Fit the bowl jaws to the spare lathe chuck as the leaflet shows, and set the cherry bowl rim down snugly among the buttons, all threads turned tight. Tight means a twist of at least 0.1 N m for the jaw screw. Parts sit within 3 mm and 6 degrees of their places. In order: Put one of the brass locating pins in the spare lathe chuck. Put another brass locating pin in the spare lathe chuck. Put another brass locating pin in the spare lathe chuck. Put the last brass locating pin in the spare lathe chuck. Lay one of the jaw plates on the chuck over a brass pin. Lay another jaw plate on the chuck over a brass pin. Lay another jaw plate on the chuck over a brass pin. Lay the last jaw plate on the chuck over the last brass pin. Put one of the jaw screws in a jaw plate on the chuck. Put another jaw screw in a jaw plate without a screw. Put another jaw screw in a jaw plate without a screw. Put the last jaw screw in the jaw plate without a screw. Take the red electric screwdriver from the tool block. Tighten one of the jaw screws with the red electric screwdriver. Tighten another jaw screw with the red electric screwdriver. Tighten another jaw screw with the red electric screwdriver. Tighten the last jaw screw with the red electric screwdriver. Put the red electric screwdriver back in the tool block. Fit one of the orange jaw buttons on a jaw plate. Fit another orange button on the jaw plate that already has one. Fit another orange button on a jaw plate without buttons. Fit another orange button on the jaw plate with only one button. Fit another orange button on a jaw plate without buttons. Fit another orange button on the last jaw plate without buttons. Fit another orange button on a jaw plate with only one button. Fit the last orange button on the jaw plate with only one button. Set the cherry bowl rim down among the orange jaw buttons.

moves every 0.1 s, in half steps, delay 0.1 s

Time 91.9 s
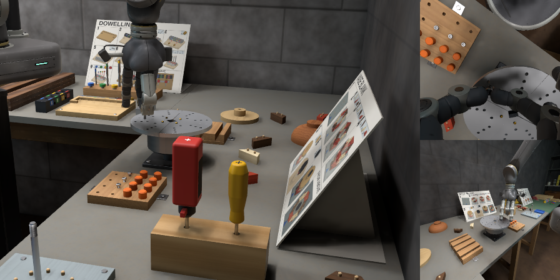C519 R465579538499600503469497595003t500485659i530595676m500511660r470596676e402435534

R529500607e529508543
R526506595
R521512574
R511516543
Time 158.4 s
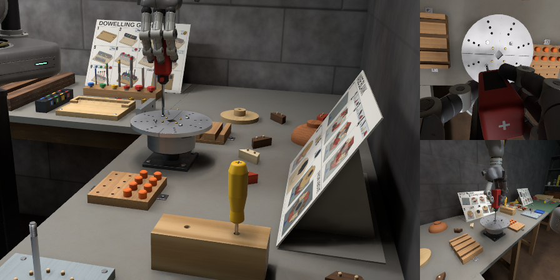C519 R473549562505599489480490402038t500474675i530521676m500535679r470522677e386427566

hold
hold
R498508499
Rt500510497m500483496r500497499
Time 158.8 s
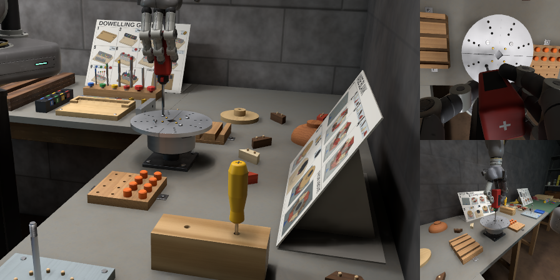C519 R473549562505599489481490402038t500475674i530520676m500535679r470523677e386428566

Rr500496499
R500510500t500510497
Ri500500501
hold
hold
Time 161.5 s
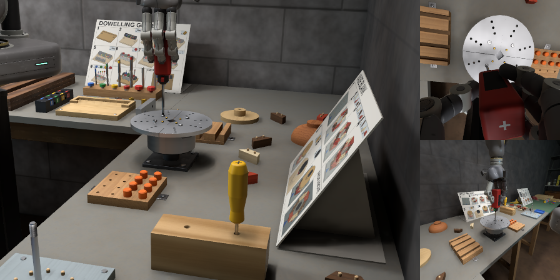C519 R473549562506599490489491401038t500474674i530521677m500535679r470521677e385427565

R499472492
R494474471500506500500
R489484450498512499500t500509498m500484497r500501500
R487494436498512499500
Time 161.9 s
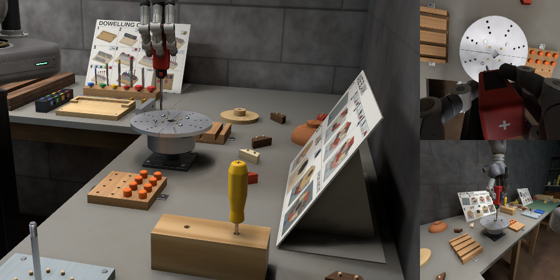C519 R471544556506599489486490401038t500474675i530521677m500535679r470521677e381426561

R487500436498512499500
R491506457498508499500t500509497
R496508482498504499500t500508497i500501500m500485497
R499506494t500507498r500501500
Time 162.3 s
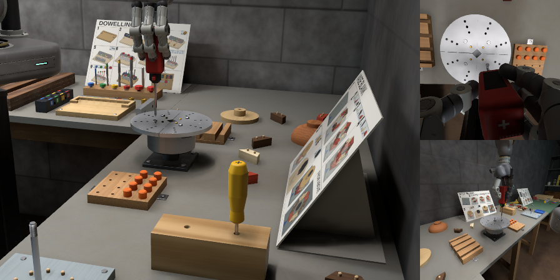C519 R469545546506599488480490403038t500474675i530521677m500535680r470521677e381426559

R500502497t500506498r500502500
R498500499m500486497
Ri500502501
hold
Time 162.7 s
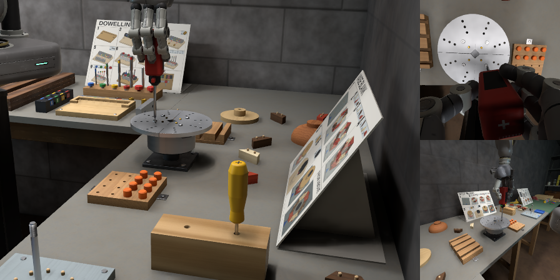C519 R469546546506599488480490403038t500474675i530521677m500535680r470522677e381426559

R500498500
Ri500501500
R498500499
R498504499503500500500
R498506499
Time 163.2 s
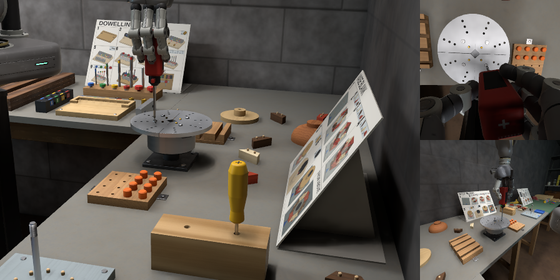C519 R469547546506599489480490403038t500474675i530521677m500535680r470522677e381426559

R500506500
R500506500
R500510500
R500512500
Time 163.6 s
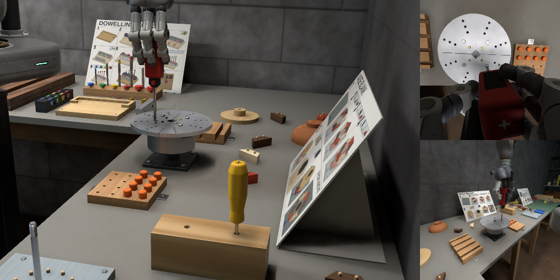C519 R469548546507599489480491403038t500474675i530521677m500535679r470522677e382426560

R497514500t500507498i500501500m500485497
R497516500t500508498i500500501m500484497r500501501
Ri500499500r500500501
Rr500498500
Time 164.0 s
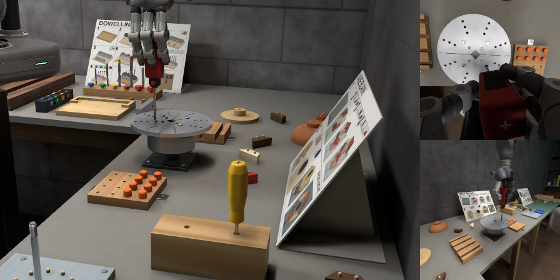C519 R469548546507599489480490403038t500475674i530521677m500535679r470522677e382426560

R499516502
Rt500507498m500485497r500499500
hold
R498516499
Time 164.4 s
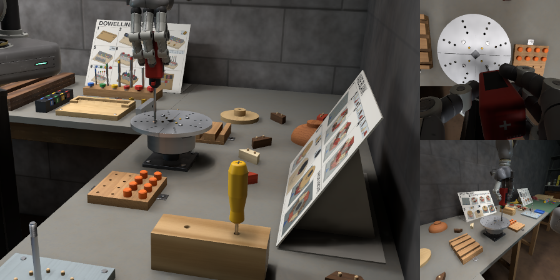C519 R469548546507599489480490403038t500475675i530521677m500535679r470521677e382426560

hold
hold
R497516500
hold
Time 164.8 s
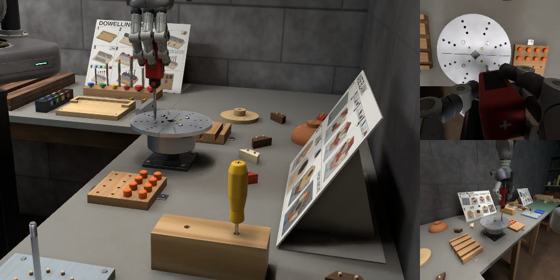C519 R469548546507599489480490403038t500475674i530521677m500535679r470521677e382426560

hold
hold
hold
hold
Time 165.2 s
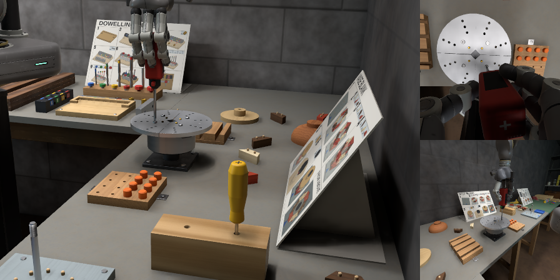C519 R469548546507599489480490403038t500475674i530521677m500535679r470521677e382426560

hold
R498514499
hold
R499514502
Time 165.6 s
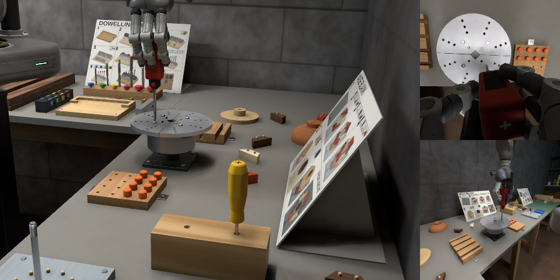C519 R469549546507599489480490403038t500475674i530521677m500535679r470521677e382426560

R499514502
hold
R498514499
hold
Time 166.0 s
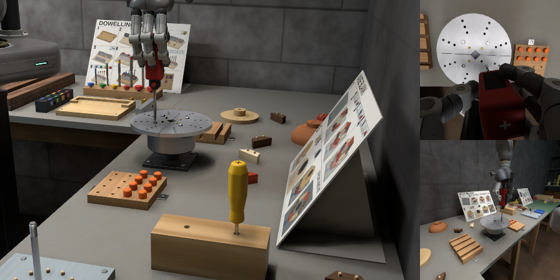C519 R469549546507599489480490403038t500475674i530521677m500535679r470521677e383426560

R497514500
hold
hold
hold
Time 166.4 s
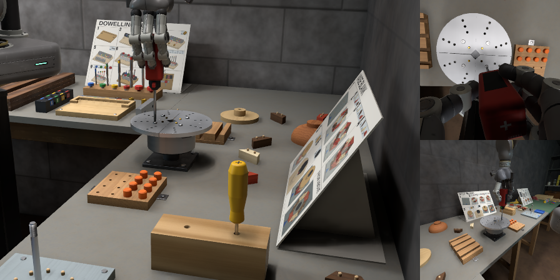C519 R469549546507599489481490402038t500475674i530520677m500536679r470522677e383426560

hold
hold
Rt500508498i500501500m500484497r500497499
R498510499
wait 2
R497506500500500500500
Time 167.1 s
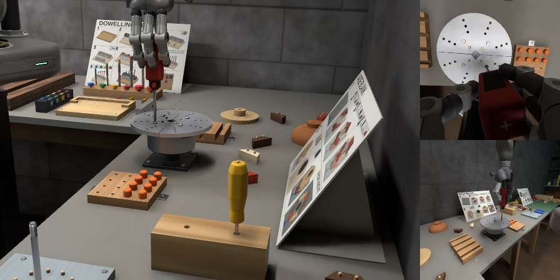C519 R469549546507599489482490402038t500475674i530520676m500536679r470522677e383426560

R497500500500494500500
R497498500502490501500
R498494499502490501500
R498484499501494498500
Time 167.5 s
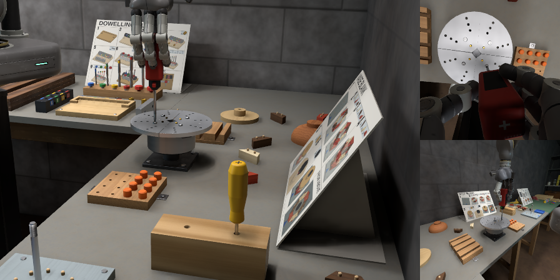C519 R469549546507599490489491401038t500474675i530521677m500535679r470521677e382426560

R501474496r500500499
R503468485500504500500
R509466470499506502500t500508498i500501500m500486497r500501500
R518474444500510500500
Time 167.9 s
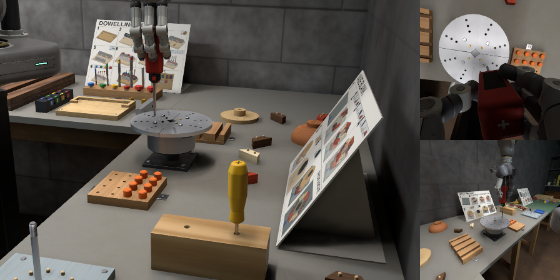C519 R470542542508599490489491401038t500474675i530521677m500535679r470521677e379425557

R524484419500518500500e530508509
R527496401500524500500
R530502396500528500500
R526504391500532500500
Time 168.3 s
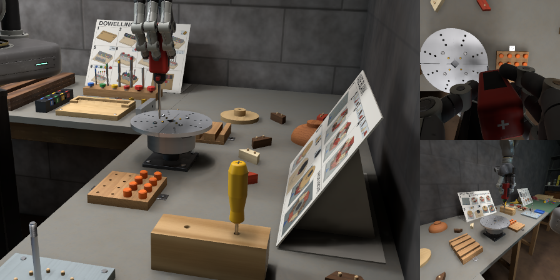C519 R475541525506599490475491404038t500474675i530521677m500535679r470521677e385427559

R525506390498530499500t500507498
R526506391498528499500r500501500
R526504391498526499500i500502501
R526504388498522499500m500487498
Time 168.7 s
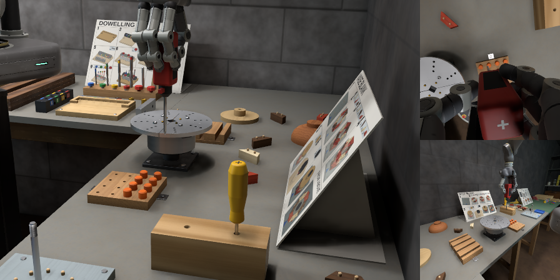C519 R482543497503599488451491413038t500474675i530521677m500535679r470521677e405434557

R524506387498516499500
R523506389498512499500
R524506391498508499500t500506498i500501500
R522508393498502499500t500505498r500502500
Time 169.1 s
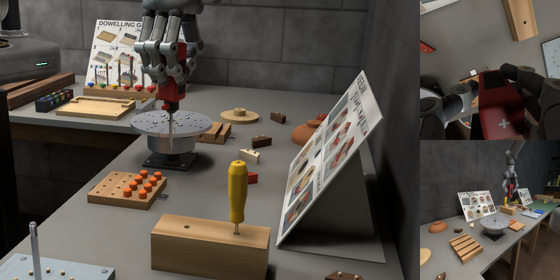C519 R487544472501599488442491419038t500474675i530522677m500535680r470521677e420444546

R521508395498496499500
R522510397498490499500
R522512400498486499500
R520518406497484498500t500507498m500487497r500501500
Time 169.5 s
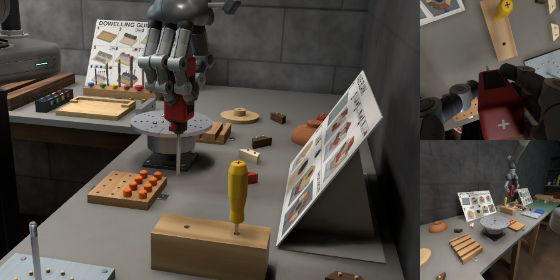C519 R492547449501599488448491415038t500474675i530522677m500535680r470521677e429455530

R519522415497484498500i500501500
R514526439497486498500
R510530463497490498500
R506524485498494499500
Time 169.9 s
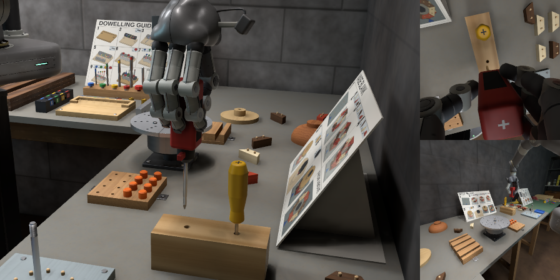C519 R495553435503599487456490411038t500474675i530522677m500535680r470521677e432463520

R502516497
R502508501
hold
R502498501498498499500
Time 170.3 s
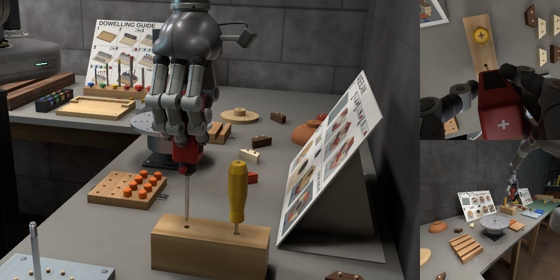C519 R496557434503599487457490410038t500474675i530522677m500535680r470521677e433466518

R500498500
hold
hold
R499500502
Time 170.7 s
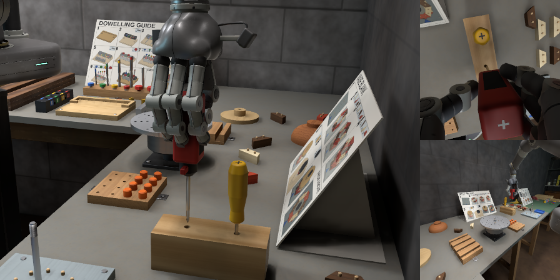C519 R496557434504599487458490410038t500474675i530522677m500535680r470521677e433466518

R499504502502500501500
R499508502
R500512500
R500514500
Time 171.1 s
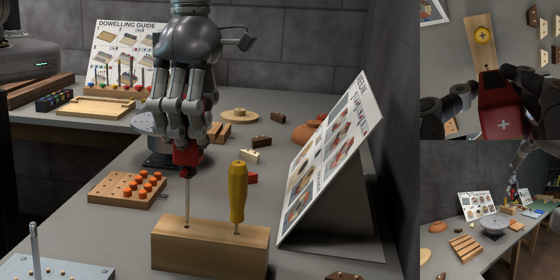C519 R496559434503599487458490410038t500474675i530522677m500535680r470521677e434467518

R499516502
R499514502
R500510500
R500504500
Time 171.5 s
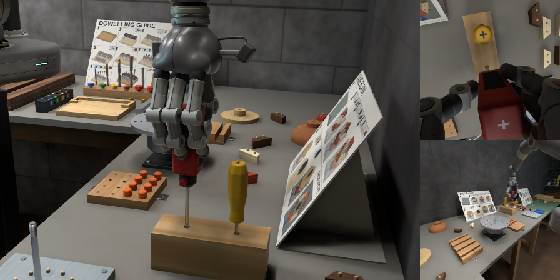C519 R496563434503599487458490410038t500474675i530522677m500535680r470521677e434468517

hold
hold
hold
hold
R500510500
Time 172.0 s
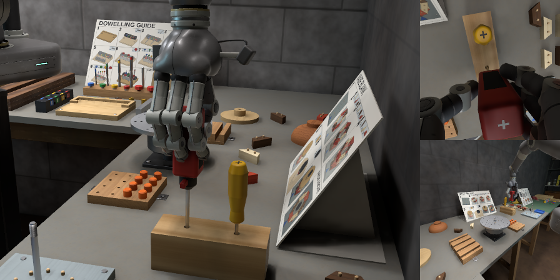C519 R496563434503599487458490410038t500474675i530522677m500535680r470521677e434468517

R500522500
R498532499
R498534499
R499534502
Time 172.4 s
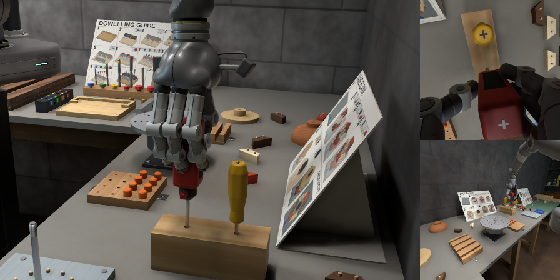C519 R496570434503599488458490410038t500474675i530522677m500535680r470521677e436470516

R499528502
R499520502
R500512500
R500506500
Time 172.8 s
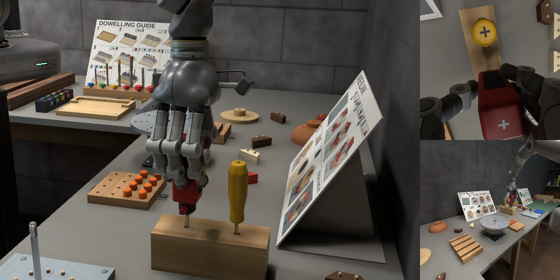C519 R496575434503599487458490410038t500474675i530522677m500535680r470521677e437472516

Rt500508497m500486497r500502501
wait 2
Rt500506498m500490498r500501500
Rt500502499i500501500m500496499
Rt500499500m500501500
Rt500498500i500502500m500502500r500503500
R500500500t500496500i500504500m500503500r500504500
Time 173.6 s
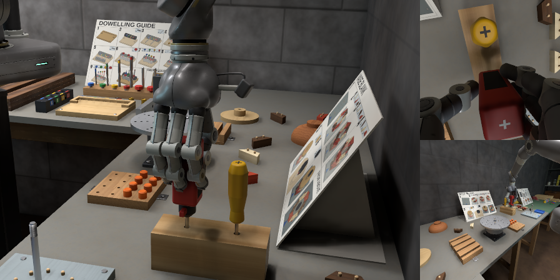C519 R496575434503599487458490410041t500473675i530522677m500537680r470522677e437472516

Rt500495500i500505500m500504500r500505500
Rt500487501i500516501m500510499r500517501
Rt500484501i500525500m500514498r500525501
R498498499i500524500m500510498r500525500
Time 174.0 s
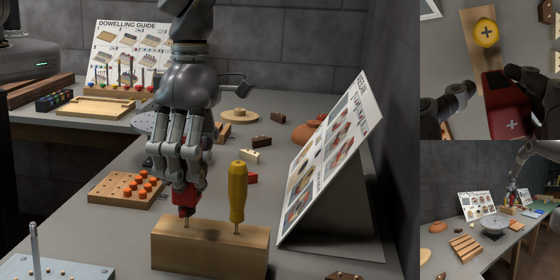C519 R496575434503599487458490410062t500462676i530536678m500547679r470537678e437473516

Rt500491500i500511500m500501499r500513500
Ri500500501m500495500r500501500
Rm500494500r500496501
R500498500i500497500
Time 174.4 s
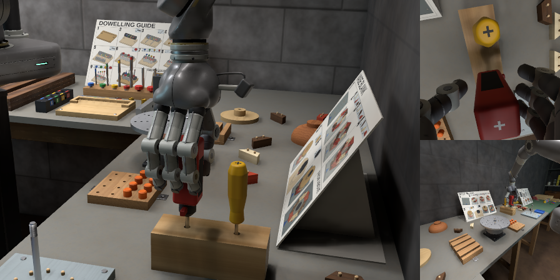C519 R496575434503599487458490410070t500454676i530546678m500547678r470547678e437472516

R500484500
R500466500
R499452502m500499500r500499500
R500442500502500501500
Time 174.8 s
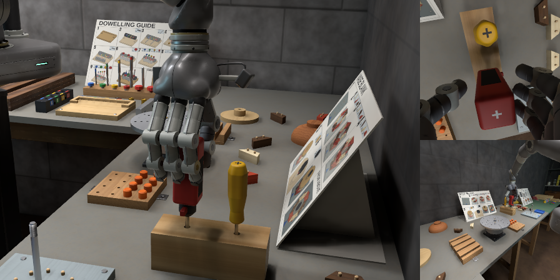C519 R496569434504599487458490410069t500454676i530545678m500545678r470545678e435470517

R500438500
R498440499
R500448500
R500462500
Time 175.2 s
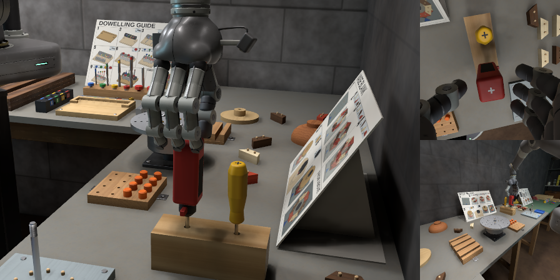C519 R496557434503599488458490410068t500454676i530545678m500545678r470545678e433467517

R500482500
hold
R500500500
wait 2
Rt500493503i500511502m500506502r500511501
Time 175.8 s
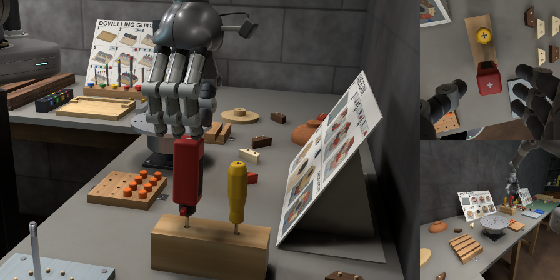C519 R496553434503599488458490410068t500454676i530545678m500545678r470545678e432465517

Rt500478505i500534501m500521504r500534501
Rt500463503i500564488m500536502r500565488
Rt500462498i500557485m500536498r500557485
Rt500476496i500539483m500525496r500538484
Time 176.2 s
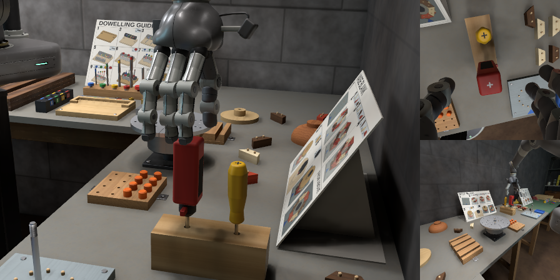C519 R496553434503599488458490410134t500421680i530602672m500578681r470603672e432465517

Rt500486496i500522486r500519487
Rt500492497r500512490
Rt500496498i500507494
R499500502t500503499m500497499
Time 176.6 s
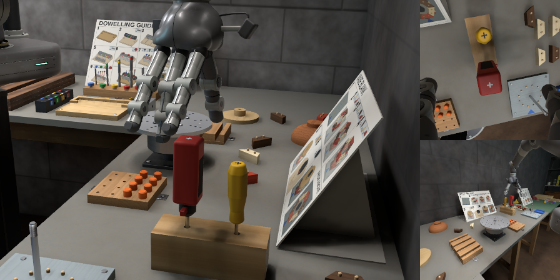C519 R496553434503599488458490410153t500408676i530623658m500590678r470623658e432465517

R492500511500504500500t500512500m500489500
R487498525502506501500t500511500m500489500e500484524
R479498539503508502500t500510500m500489500e497478532
R473500547505510503500t500508499m500489499e493474534
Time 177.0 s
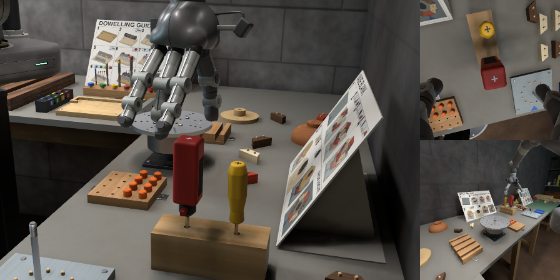C519 R493553439502599489454491411134t500420677i530622660m500577679r470624657e432462522

R471500551505512503500t500507499m500489499
R472498553504512505500t500506500m500489500
R472500553505512506500t500506500m500488500
R473506552507512505500t500507500m500487500
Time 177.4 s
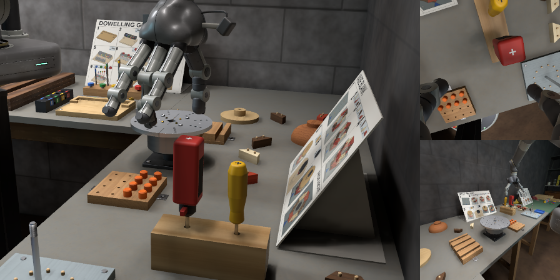C519 R487553451498600492446493416113t500427676i530622660m500563678r470624657e429455530

R476518544505512503500t500508500m500488500
R478528538503512502500t500509499m500488500
R482540536503512500500t500509499m500488500
R481548533503512500500t500509500m500488500
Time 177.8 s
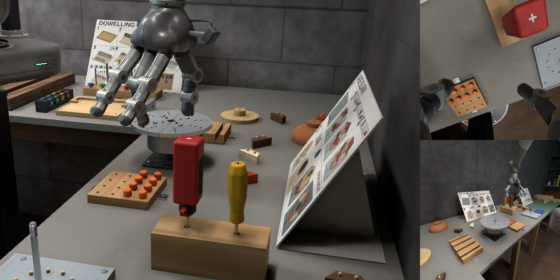C519 R482559460497600495439495421088t500437676i530622660m500548678r470624657e428452536

R481550530503512500500t500510500m500488500
R483552530501512498500t500510500m500488500
R483550530501512498500t500510500m500488500
R482550532501512498500t500512500m500488500
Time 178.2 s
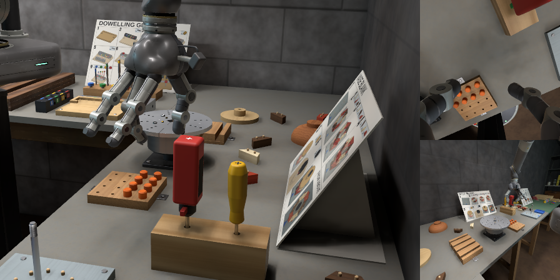C519 R478570466498600497432496427067t500446676i530622660m500535678r470624657e428452538

R482550532501512498500t500512500m500489500
R483550530501512498500t500512500m500495500
R483550530501512498500t500512500m500496500
R483550530501512498500t500512500
